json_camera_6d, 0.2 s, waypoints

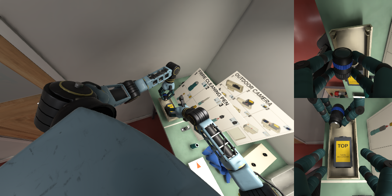R 188 74 657, -18 -4 98, 95 -26 16, 62, tips 19 -39 131, 19 39 131, -19 39 131, -19 -39 131. L 137 -11 735, -7 74 66, 99 -5 16, 27, tips 19 21 130, 19 -22 131, -19 -22 131, -19 21 130. Base. Head 39 59. Camera 749, 0 -52 -86
{"right": {"position": [0.188, 0.074, 0.657], "rotation": [-0.254, -0.963, -0.086, 0.951, -0.265, 0.160], "gripper": 0.062, "thumb": [0.019, -0.039, 0.131], "index": [0.019, 0.039, 0.131], "middle": [-0.019, 0.039, 0.131], "ring": [-0.019, -0.039, 0.131]}, "left": {"position": [0.137, -0.011, 0.735], "rotation": [-0.149, -0.667, 0.730, 0.986, -0.047, 0.159], "gripper": 0.027, "thumb": [0.019, 0.021, 0.130], "index": [0.019, -0.022, 0.131], "middle": [-0.019, -0.022, 0.131], "ring": [-0.019, 0.021, 0.130]}, "base": [0.000, 0.000, 0.000], "head": [0.681, 1.023]}

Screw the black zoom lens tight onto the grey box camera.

{"right": {"position": [0.188, 0.073, 0.657], "rotation": [-0.254, -0.963, -0.085, 0.951, -0.265, 0.161], "gripper": 0.062, "thumb": [0.019, -0.039, 0.131], "index": [0.019, 0.039, 0.131], "middle": [-0.019, 0.039, 0.131], "ring": [-0.019, -0.039, 0.131]}, "left": {"position": [0.153, 0.006, 0.767], "rotation": [-0.324, -0.672, 0.665, 0.941, -0.154, 0.303], "gripper": 0.012, "thumb": [0.019, 0.001, 0.122], "index": [0.019, 0.010, 0.116], "middle": [-0.019, 0.009, 0.116], "ring": [-0.019, -0.009, 0.116]}, "base": [0.000, 0.000, 0.000], "head": [0.681, 1.023]}
